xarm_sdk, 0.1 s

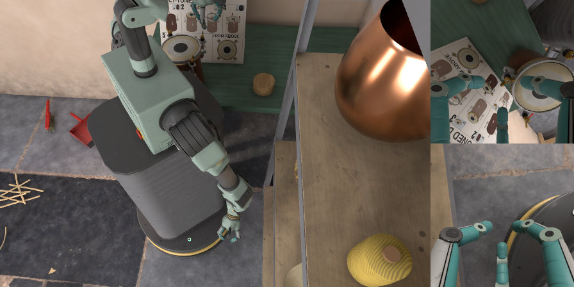R 88 -314 333, -34 -25 -91, -28 95 -15, 36, tips 0 -26 146, 22 13 147, -22 13 147. L 391 296 1070, 0 0 -100, -67 -75 0, 59, tips 0 38 139, 32 -19 140, -33 -18 139. Base. Camera -121 -647 1839, 25 47 -85, 84 -53 -4
right.set_servo_cartesian([87.6, -314.4, 333.1, -170.4, -22.9, -167.2])
right.set_gripper_position(213)
right.move_thumb(0.0, -25.7, 146.4)
right.move_index(22.3, 12.9, 146.7)
right.move_middle(-22.5, 12.9, 146.7)
left.set_servo_cartesian([391.5, 296.4, 1070.2, 179.8, -0.2, -41.8])
left.set_gripper_position(355)
left.move_thumb(0.0, 38.1, 139.3)
left.move_index(32.5, -19.0, 139.5)
left.move_middle(-32.7, -18.3, 139.1)
base.move(0.0, 0.0, 0.0)

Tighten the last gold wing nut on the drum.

right.set_servo_cartesian([87.6, -314.3, 333.0, -170.5, -22.8, -167.2])
right.set_gripper_position(214)
right.move_thumb(0.0, -25.7, 147.0)
right.move_index(23.0, 13.0, 146.6)
right.move_middle(-22.0, 13.0, 146.6)
left.set_servo_cartesian([402.2, 288.0, 1095.8, 179.9, -0.2, -41.8])
left.set_gripper_position(358)
left.move_thumb(0.0, 38.8, 140.0)
left.move_index(32.8, -19.1, 139.6)
left.move_middle(-32.9, -18.5, 139.1)
base.move(0.0, 0.1, 0.0)
